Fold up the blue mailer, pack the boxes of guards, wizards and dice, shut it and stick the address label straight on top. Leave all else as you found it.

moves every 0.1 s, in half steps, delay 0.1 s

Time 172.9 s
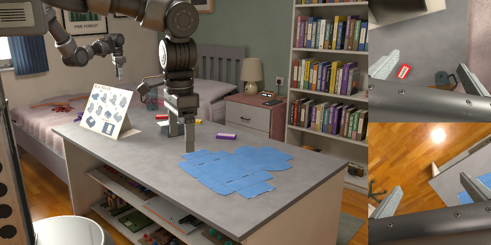C518 R494576442500600500466500594110e441483428 L401587731500600500466500594110e363546666

hold
L502500501
L509500499502502501500
L520500498503506499500
L534500497505512498500
L550500495507516499500
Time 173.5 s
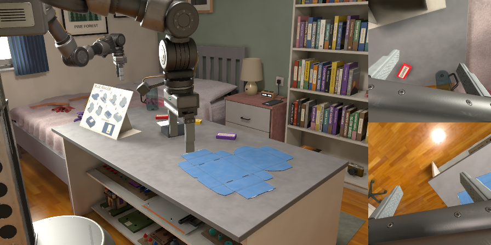C518 R494576442500600500466500594110e441483428 L403587731500600501468499595110e363546666

L567498491510520498500
L582498487512526497500
L595498482514530497500
L608494476517534496500
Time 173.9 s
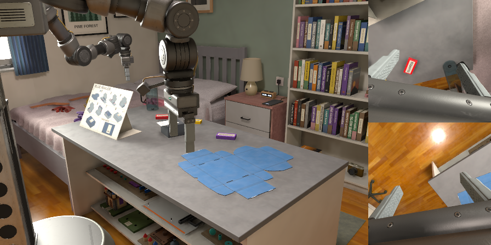C518 R494576442500600500466500594110e441483428 L415586730502600507481493598110e367544665

L617492470518538494500
L631490458521542492500
L637490448521546492500
L644486437524550490500
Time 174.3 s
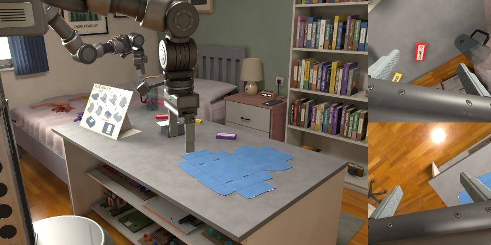C518 R494576442500600500466500594110e441483428 L439585724508598518506481598110e375541665

L649484426524554490500
L648484413524556489500
L647484400524560489500
L641486388524564489500e550468489
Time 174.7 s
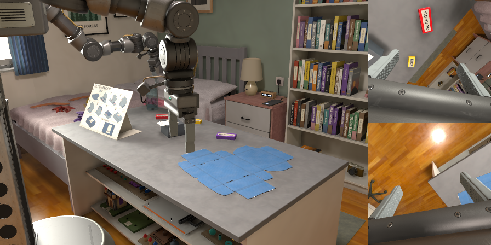C518 R494576442500600500466500594110e441483428 L468582710522593529538465586110e385537663

L634486379524566489500e552464490
L622484372523566488500e550464489
L614480364523570488500e552460485
L609472357523574486500e554456486
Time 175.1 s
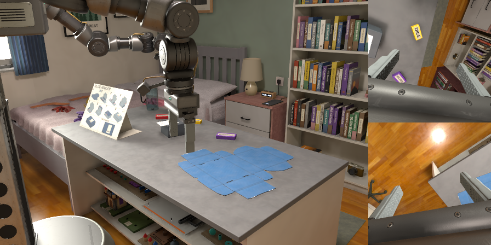C518 R494576442500600500466500594110e441483428 L495580686542586530566449555110e395530660

L601464350523578486500e556448487
L589456342521584485500e556444487
L572452341520586489500e553434488
L549456345518588493500e553428488
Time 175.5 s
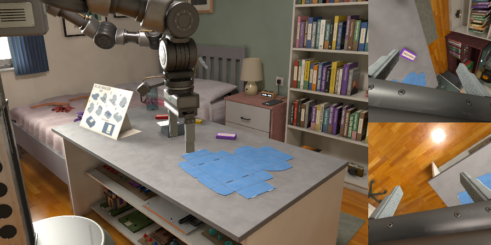C518 R494576442500600500466500594110e441483428 L515573657562577516577437506110e406520657

L525464360519584497500e550424489
L501474381518580503500e546424489
L480482404518576510500e542424488
L465490435517568516500e536424487
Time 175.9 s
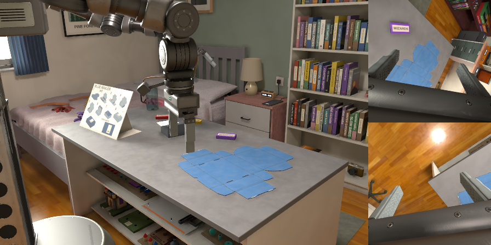C518 R494576442500600500466500594110e441483428 L521566629565575489564438455110e416505655

L454494465519560521500e530424487
L446494488520552524500e530426487
L444490513519544526500e524428489
L445484533519536528500e521430487
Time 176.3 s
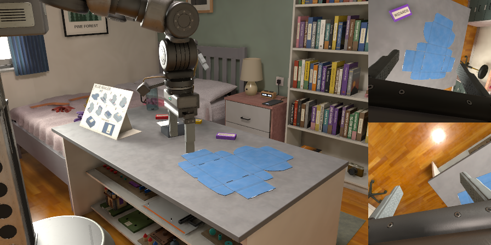C518 R494576442500600500466500594110e441483428 L513565620547585475545453424110e422491652

L447478547519528528500e517434486
L448472556517522527500e515438489
L453466560515516526500e512442488
L456462562516510524500e510448487
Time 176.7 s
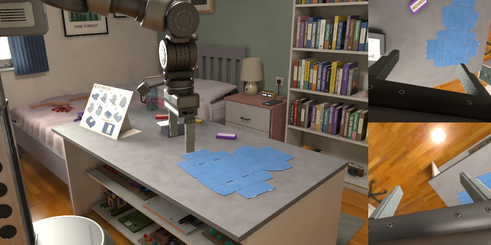C518 R494576442500600500466500594110e441483428 L503561628526594479534471411110e426478651

L462460558515506521500e509454484
L467458551512502518500e507458490
L471460547511500515500e505466489
L476464542508498512500e503472493
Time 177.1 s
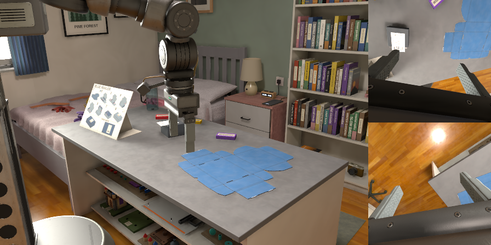C518 R494576442500600500466500594110e441483428 L495553640511599487533484407110e427468649

L481470533506498511500e502472490
L486476527505498509500e501478492
L488484517e500492496
L494488508e500496500
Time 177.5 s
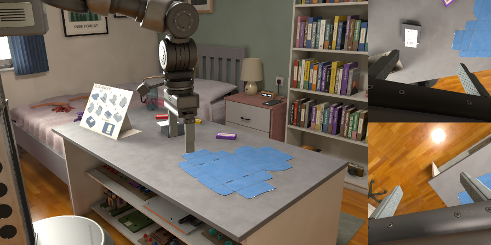C518 R494576442500600500466500594110e441484428 L491547647504600492535491407110e427463648

Re500500500 L497498503502500501500e500498500
L497502501e498500499
Le498500499
hold
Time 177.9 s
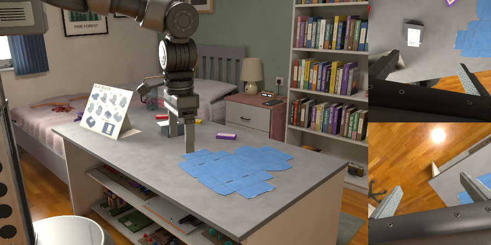C518 R494576442500600500466500594110e441483428 L490546648503600493535493407110e427462648

R499500502500498500460 L500500500500500500460
R505492530500480500460 L500500500500500500460
R513482573498452499460 L500500500500500500460
R520476602498430499500 L499500502500500500460
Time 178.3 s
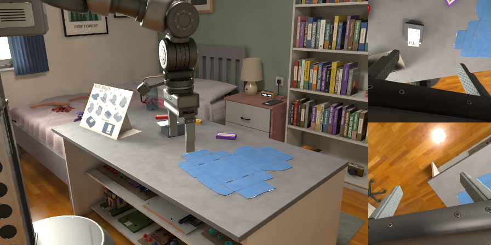C518 R495576444500600500462500593109e441483429 L491545648503600493535493407103e427462648

R520474611498424499460 L500502504500500500460
R520474611498424499460e548486546 L501502503500500500460
R520474611498424499460e553472553 L500500500500500500466
R521474609501424498470e557466559
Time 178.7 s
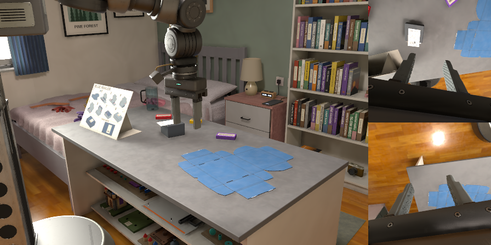C518 R499571465501600499422501563056e449483436 L491546648503600493535493407046e427462648

R521474609501424498500e554464562
R521474609501426498500e549470564
R521474609501426498500e548472571
R520474611501426498500e546470576
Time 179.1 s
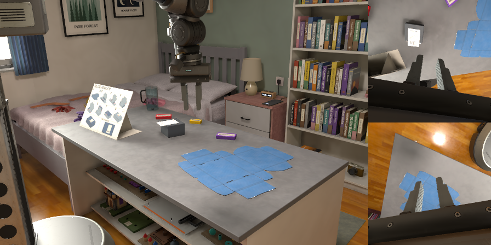C518 R503566487503600500401503515026e460476448 L491546648503600493535493407026e427462648

R521474609499424497500e544470582
R519474608501424498500e539476582 L498500499
R518476610501426498500e535470587
R520474611501426498500e532464594
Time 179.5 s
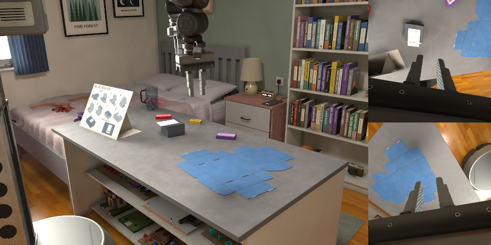C518 R507561508503600501407504463026e468471464 L491546648503600493535493407026e427462648

R520472611501426498500e528466597
R519474608503424499500e520474596
R519476608503424499500
R519474608501424498500
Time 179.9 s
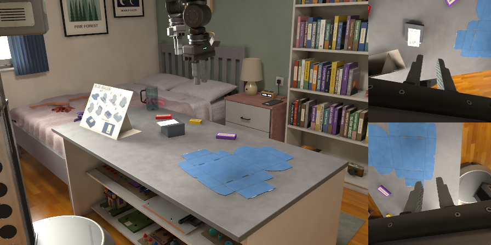C518 R511556531503600504438505422026e474464484 L491546648503600493535493407026e427462648

R518474610501426498500
R519474613503424499500
R520474611503424499500
R519476608502424501500
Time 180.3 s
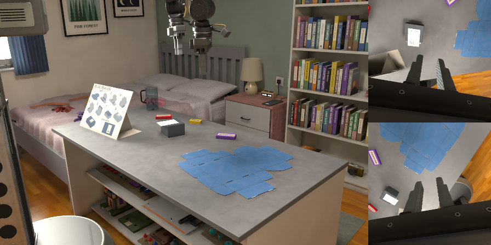C518 R515551552501600506485506401026e475461506 L491546648503600493535493407026e427462648

R518478606502426501500
R514480580503446499500
R506488542501472498500
hold
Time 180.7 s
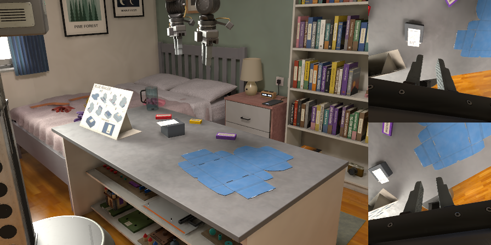C518 R519546573497600507532508406026e469461534 L491546648503600493535493407026e427462648

hold
R502500494
hold
hold
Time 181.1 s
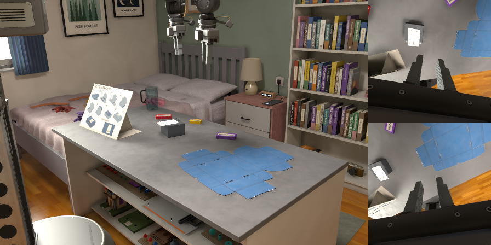C518 R519546573497600507535507407026e468461536 L491545648503600493535493407026e427462648

hold
hold
B500500497
B500500491
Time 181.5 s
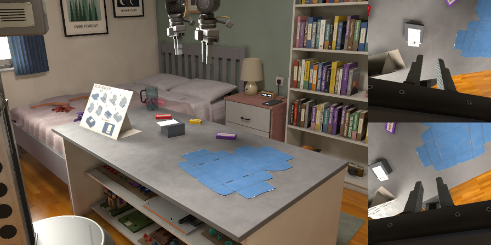C518 R519546574497600507535507407026e468461536 L491546648503600493535493407026e427462648

B500500483
B500500474
R500500496 L502500496 B500500466
B500500458
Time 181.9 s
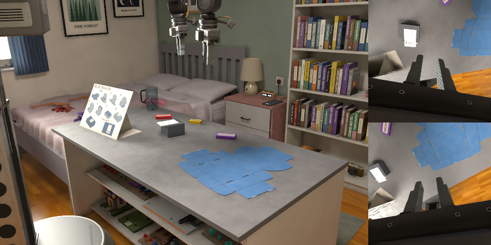C518 R520546566497600507531507405026e467461531 L495546642503600493531492405026e431462644

B500500451
R500500496 L500498496 B500500445
B500500438
B500500433
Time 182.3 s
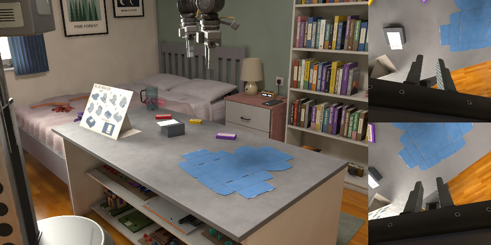C518 R519546540498600507517507402026e462461513 L505546619501600493517493402026e443462630

B500500429
B500500424
R499498497 L501500498 B500500421
B500500417
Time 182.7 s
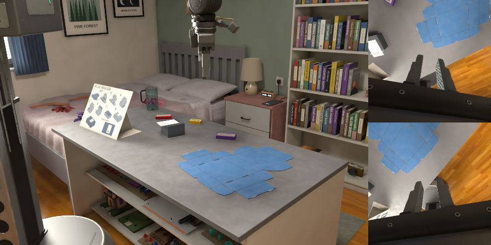C518 R513546504500600507497507400026e451461488 L515546583500600493497493400026e457462607

B500500417
L498498499 B500500415
B500500416
B500500415
